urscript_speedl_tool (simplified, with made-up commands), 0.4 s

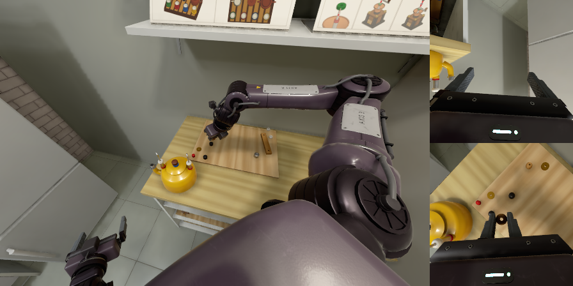R -9 485 475, -26 90 36, 82 1 57, 22. L -381 563 110, -43 47 77, -89 -9 -44, 110. Base. Head -35 48. Camera 649, 0 74 67, 100 0 0

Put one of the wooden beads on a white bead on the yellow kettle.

right: speedl(in_tool([0.060, -0.204, -0.100, 0.00, 0.00, 0.00]), a=5)
right: rq_move(255)
left: speedl(in_tool([0.000, 0.000, 0.000, 0.00, 0.00, 0.00]), a=5)
left: rq_move(0)
set_base([0.000, 0.000, 0.000])
set_head([0.00, 0.00])
